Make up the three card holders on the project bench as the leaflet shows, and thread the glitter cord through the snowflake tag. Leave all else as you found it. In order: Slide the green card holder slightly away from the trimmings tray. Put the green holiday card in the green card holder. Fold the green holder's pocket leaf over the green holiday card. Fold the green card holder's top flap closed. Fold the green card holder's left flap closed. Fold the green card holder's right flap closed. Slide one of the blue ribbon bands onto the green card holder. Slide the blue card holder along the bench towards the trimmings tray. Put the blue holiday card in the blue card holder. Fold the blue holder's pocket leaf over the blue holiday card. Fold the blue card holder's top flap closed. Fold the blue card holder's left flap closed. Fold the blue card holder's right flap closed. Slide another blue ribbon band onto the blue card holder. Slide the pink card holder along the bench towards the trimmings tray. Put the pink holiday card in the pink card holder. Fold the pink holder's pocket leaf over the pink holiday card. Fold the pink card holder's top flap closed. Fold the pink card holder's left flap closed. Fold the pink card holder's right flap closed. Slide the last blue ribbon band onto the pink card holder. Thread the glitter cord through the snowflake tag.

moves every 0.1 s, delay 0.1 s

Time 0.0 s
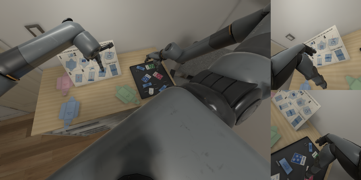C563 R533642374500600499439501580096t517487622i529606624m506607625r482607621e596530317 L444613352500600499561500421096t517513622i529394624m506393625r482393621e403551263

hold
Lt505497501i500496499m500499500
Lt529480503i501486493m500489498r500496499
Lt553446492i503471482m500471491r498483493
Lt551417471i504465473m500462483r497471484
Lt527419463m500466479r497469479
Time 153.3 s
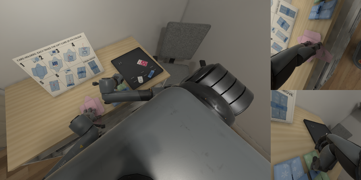C563 R469655341502600506528493596014t517525608i526567609m506544574r487540567e550614303 L431663269479590461524466409049t571413587i534353591m506341592r478352593e407601186

R523494517500504500500 L500491500i500502503m500504508
R527492521499505500500 L499485501498502500500i500502503m500503506
R524492518499504500500 L496478506498505498500i500500501m500500501
R517495513e512495504 L491474510498508496500i500499499
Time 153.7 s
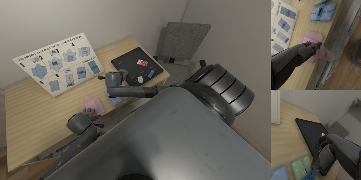C563 R479652349503600505534494594014t517525608i526567609m506544574r487540567e556613303 L431658269479589459521464409047t571413587i534355594m506344598r478352593e406600186

R509498507500501499500e507496504 L485472513498513493500
L482474514498515492500
L485479511499512493500
R500500500 L490486506499508495500
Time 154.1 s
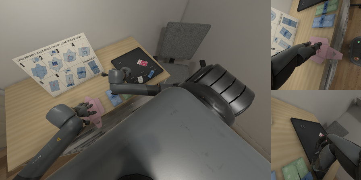C563 R482651351503600505535494593014t517525608i526567609m506544574r487540567e560612304 L425647275480590461500460408048t571413587i534354593m506343597r478352593e399594189

L496493502500504498500
hold
L500501499500500500500
hold
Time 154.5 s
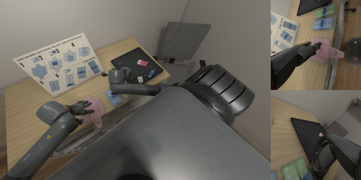C563 R482651352503600505535494593014t517525608i526567609m506544574r487540567e560612304 L423644276481590462494460409048t571413587i534354593m506343597r478352593e396591189

B500500501
L500500500 B500500505
B500500514
B500500525
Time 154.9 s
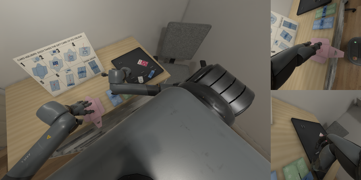C563 R482651351503600505535494593014t517525608i526567609m506544574r487540567e560612304 L423644276481590462494460409048t571413587i534354593m506343597r478352593e396591189

R499499499 B500500535
R498499499 L499500499 B500500543
B500500550
B500500557
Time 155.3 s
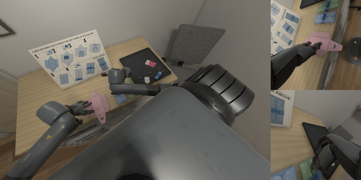C563 R482651351503600505535494593014t517525608i526567609m506544574r487540567e561612303 L423644276481590462494460409048t571413587i534354593m506343597r478352593e396591191

R500500500 B500500563
L500500499 B500500569
B500500573
R499500499 B500500577
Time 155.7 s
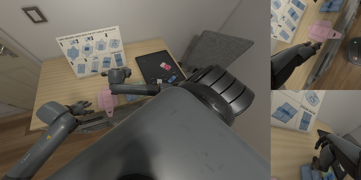C563 R482651351503600505535494593014t517525608i526567609m506544574r487540567e562612303 L423644276481590462494460409048t571413587i534354593m506343597r478352593e395591192

B500500579
B500500581
B500500581
B500500580
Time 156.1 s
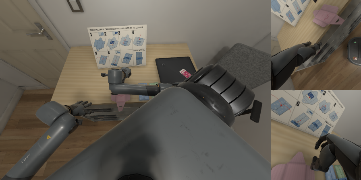C563 R482651351504600505535494593014t517525608i526567609m506544574r487540567e562612303 L423645276481590462494460409048t571413587i534354593m506343597r478352593e395591192

B500500577
B500500574
B500500570
B500500564
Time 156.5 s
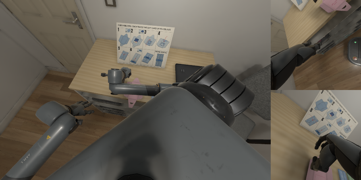C563 R482651351504600505535494593014t517525608i526567609m506544574r487540567e561612303 L423645276481590462494460409048t571413587i534354593m506343597r478352593e396591192

B500500557
B500500550
R501500501 B500500543
B500500534
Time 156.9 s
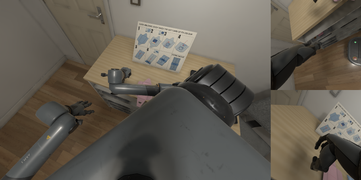C563 R482651351504600505535494593014t517525608i526567609m506544574r487540567e561612304 L423645276481590462494460409048t571413587i534354593m506343597r478352593e396591191

R501500500 B500500525
R501500500 L501500501 B500500515
R502500500 B499500506
B493500501
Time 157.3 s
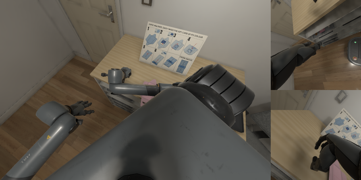C563 R482651352504600505535494593014t517525608i526567609m506544574r487540567e560612304 L423645276481590462494460409048t571413587i534354593m506343597r478352593e397591189

B480500499
B465500500
R503497496501500501500 B453500500
L504497495 B446500500
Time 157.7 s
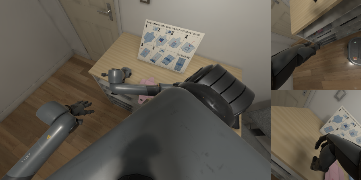C563 R483652351504600505535494593014t517525608i526567609m506544574r487540567e559612305 L423645275481590461493459409048t571413587i534354593m506343597r478352593e396591190

B445500500
B448500500
B456500500
B467500500
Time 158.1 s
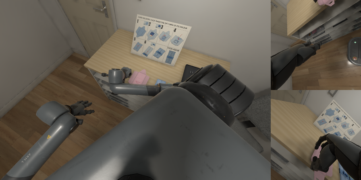C563 R482651352503600506535494593014t517525608i526567609m506544574r487540567e558612307 L423644276481590462494460409048t571413587i534354593m506343597r478352593e394591192

B482500500
B495500498
B501500489
B502500476
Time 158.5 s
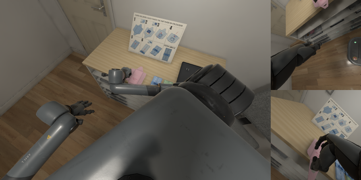C563 R482651352503600506535493593014t517525608i526567609m506544574r487540567e559612305 L423644276481590462494460408048t571413587i534354593m506343597r478352593e396591190

B501500462
R503499499 B500500451
L503498500 B499500442
R502500500 B499500434
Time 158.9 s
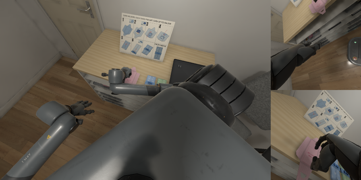C563 R482651352503600506535494593014t517525608i526567609m506544574r487540567e558612306 L423644276481590462494460409048t571413587i534354593m506343597r478352593e397591187

B500500429
R500500500500501500500 B501500425
B500500424
L501500500 B500500424
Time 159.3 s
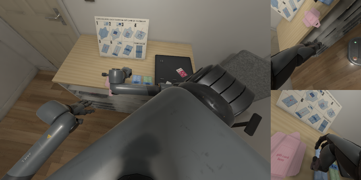C563 R483651352503600505536494593014t517525608i526567609m506544574r487540567e558612305 L423644276481590462494460409048t571413587i534354593m506343597r478352593e398591186

B500500427
B500500432
B500500438
R499500500 B500500447
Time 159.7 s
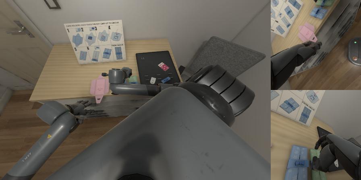C563 R483651352503600505536494593014t517525608i526567609m506544574r487540567e558612305 L423644276481590462494460409048t571413587i534354593m506343597r478352593e397591187

L500500499 B500500458
B500500470
R499499499 B500500482
L499500499 B500500493
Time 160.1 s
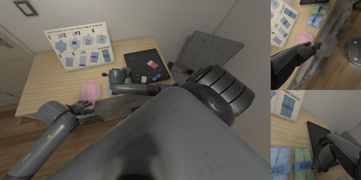C563 R483651352503600505536494593014t517525608i526567609m506544574r487540567e559612304 L423644276481590462494460409048t571413587i534354593m506343597r478352593e396591189

R498500499500499500500 L498500498
L499500499
R500500500
hold
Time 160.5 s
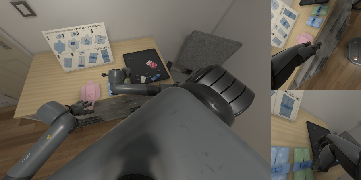C563 R482651351503600505535494593014t517525608i526567609m506544574r487540567e560612304 L423645276481590462494460409048t571413587i534354593m506343597r478352593e397591189

hold
hold
R501500501 L499500500
R506500506500501499500t500494500i501506500 L492501500501503500500
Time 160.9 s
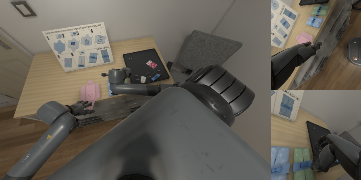C563 R482651352503600505535494593014t517525608i526567609m506544574r487540567e560612304 L423645276481590462494460409048t571413587i534354593m506343597r478352593e396591189

R513501512499503499500t500489501i501512501 L484503499502507499500
R522502522498506498500t499485506i501515506 L474508493504513497500
R531502530497509497500t500490505i501511506 L466512486505518496500
R537502534497510496500t500494504e510492508 L467520478506522495500
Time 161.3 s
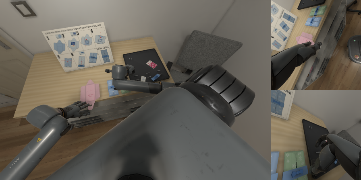C563 R490652359506600503541495591032t517513611i527580613m506544574r487540567e562611304 L414647274479592469479464409048t571413587i534354593m506343597r478352593e394586184

R540502536497511495500t500498502e510491510 L473526475506523494500
R542502536498512496500e508492509 L483527480504519496500
R543502535498512496500e508492508 L491524488503515497500
R544501534497511496500 L497516494501509499500
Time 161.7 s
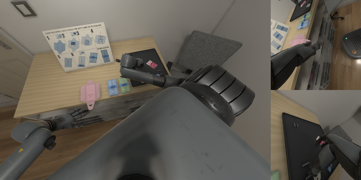C563 R508653375512599497556496583037t517510614i527583615m506544574r487540567e566608308 L404658266478596482449473418048t571413587i534354593m506343597r478352593e393573174

R544500533498510497500 L499508498500504500500
R543500530499509498500
R540500527499508499500
R534501523499506500500e508491507
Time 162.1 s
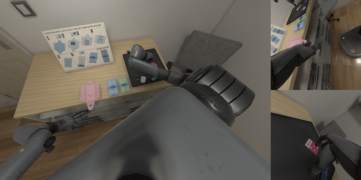C563 R527654388515599491568496573037t517510615i527583615m506544574r487540567e569604311 L404661264478596484444474421048t571413587i534354593m506343597r478352593e393573173

R526503518499504500500
R518507513500503500500
R510511507
R505511503500501500500
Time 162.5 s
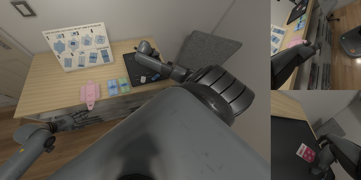C563 R538656395514598489572498569037t517510615i527583615m506544574r487540567e571601313 L404661264477596484444474421048t571413587i534354593m506343597r478352593e393573173

R501509500
R500505500
R500502500
hold
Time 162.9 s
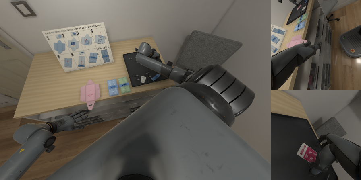C563 R539659396514598489573498569037t517510615i527583615m506544574r487540567e570602313 L404661264478596484444474421048t571413587i534354593m506343597r478352593e393573173

hold
R499501500
R499503502501499500500
R499504503501498500500
R499504503500498500500
